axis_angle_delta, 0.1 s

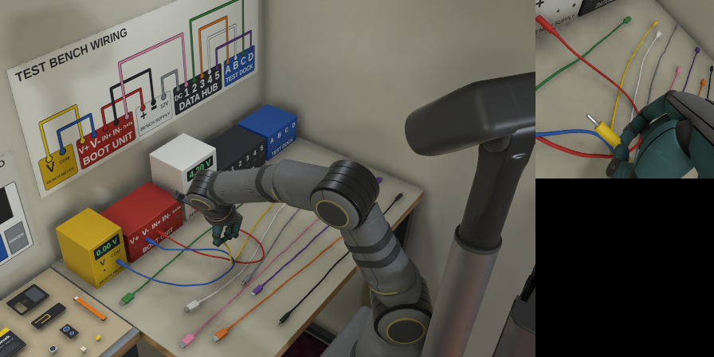R 478 -4 77, 8 21 -98, -4 -98 -21, 0, tips 15 33 89, 16 44 91, 6 37 53. Base. Camera -172 714 995, 47 -64 -61, -80 -60 2

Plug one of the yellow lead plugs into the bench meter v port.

position: 0.1 0.1 -0.1; rotation: -0.07 0.91 0.41 0.1; thumb: 0.3 1.5 -1.0; index: 0.3 -1.4 -1.1; middle: 0.0 0.0 0.0
base: 0.0 5.3 0.0
